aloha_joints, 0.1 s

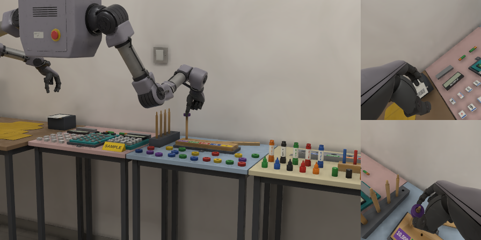R joints 19 16 92 38 -79 -5, 559 -293 163, -11 27 -96, 97 23 -5, 17, tips 15 24 124, 22 69 125, 5 45 63, -12 43 56, -28 40 52. L joints -25 76 120 40 -45 43, 439 462 243, 0 0 -100, -100 0 0, 48, tips 15 -15 124, 23 -78 125, 5 -78 125, -11 -40 66, -27 -38 59. Torso joints 531. Base. Camera -1507 -1339 526, 87 46 -17, 47 -88 1
[-0.442, 1.327, 2.095, 0.699, -0.780, 0.757, 0.50, 0.015, -0.015, 0.124, 0.023, -0.078, 0.125, 0.005, -0.078, 0.125, -0.011, -0.040, 0.066, -0.027, -0.038, 0.059, 0.328, 0.285, 1.601, 0.655, -1.380, -0.092, 0.18, 0.015, 0.024, 0.124, 0.022, 0.069, 0.125, 0.005, 0.045, 0.063, -0.012, 0.043, 0.056, -0.028, 0.040, 0.052, 0.531, 0.000, 0.000, 0.000]

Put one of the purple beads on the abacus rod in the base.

[-0.446, 1.331, 2.095, 0.698, -0.775, 0.762, 0.50, 0.015, -0.015, 0.124, 0.023, -0.078, 0.125, 0.005, -0.078, 0.125, -0.011, -0.040, 0.066, -0.027, -0.038, 0.059, 0.314, 0.261, 1.497, 0.647, -1.281, -0.162, 0.02, 0.017, 0.032, 0.122, 0.022, 0.062, 0.124, 0.005, 0.045, 0.063, -0.012, 0.042, 0.056, -0.027, 0.040, 0.051, 0.531, 0.000, 0.000, 0.000]
